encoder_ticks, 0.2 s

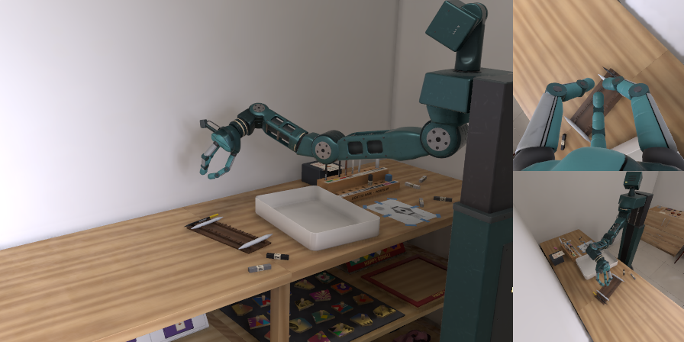R joints -25 70 42 64 -83 94, 624 432 198, 17 54 -83, 40 -80 -44, 17, tips 0 -16 153, 14 8 153, -14 8 153. Torso joints 541. Base. Camera -958 1201 747, 82 -49 -30, -51 -86 0
1760,2847,2522,2778,1109,3122,17,0,-16,153,14,8,153,-14,8,153,541,0,0,2048

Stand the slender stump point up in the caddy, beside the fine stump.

1760,2853,2522,2777,1106,3128,17,0,-16,153,14,8,152,-14,8,152,515,0,0,2048
